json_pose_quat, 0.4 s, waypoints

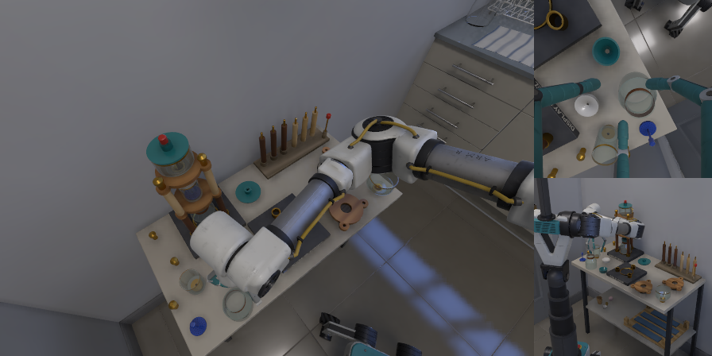R 531 -64 152, -1 0 -100, 0 100 0, 69, tips 0 -41 200, 35 21 199, -35 21 199. Base. Camera 395 33 835, 26 -50 -83, -92 -40 -4
{"arm": {"position": [0.531, -0.064, 0.152], "rotation": [0.006, 0.000, -1.000, 0.001], "gripper": 0.069, "thumb": [0.000, -0.041, 0.200], "index": [0.035, 0.021, 0.199], "middle": [-0.035, 0.021, 0.199]}, "base": [0.000, 0.000, 0.000]}

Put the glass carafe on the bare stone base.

{"arm": {"position": [0.548, -0.020, 0.122], "rotation": [0.001, 0.000, -1.000, 0.000], "index": [0.036, 0.021, 0.199], "middle": [-0.036, 0.021, 0.199]}}
